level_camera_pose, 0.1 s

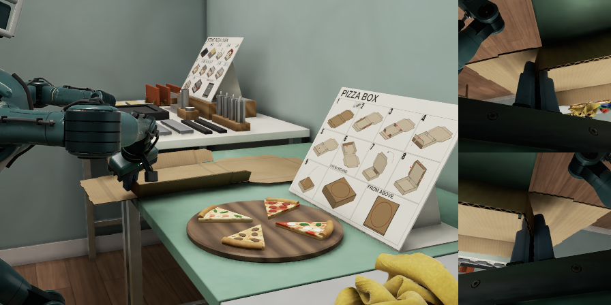R -249 364 1245, -25 79 56, -69 26 -68, 2. L -334 365 1449, 23 79 -56, 96 -27 1, 3. Base. Camera 1198, 0 22 98, 100 0 0
R438591561475579556431526432002 L417591612523579444596473501003 B500500500

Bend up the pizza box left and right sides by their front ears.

R441590562475576560410505456000 L419590614525576440594495534005
